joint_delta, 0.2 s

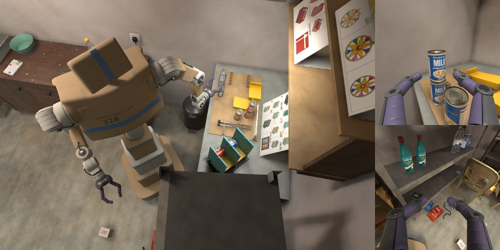R joints -34 0 2 112 -9 -19 85, 336 -253 989, 85 11 -52, 17 -98 6, 40, tips 0 -29 146, 0 28 147. L joints -16 43 -60 51 6 -96 -101, -85 690 961, -38 92 0, 92 38 0, 64, tips 0 40 146, 0 -40 146. Torso joints 741. Base. Camera 699 33 2306, -39 20 -90, 48 88 -1

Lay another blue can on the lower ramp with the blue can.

R498498498502502500497501t500501500i500501499 L500499500495500504500499t500500500i500500500 B500500500
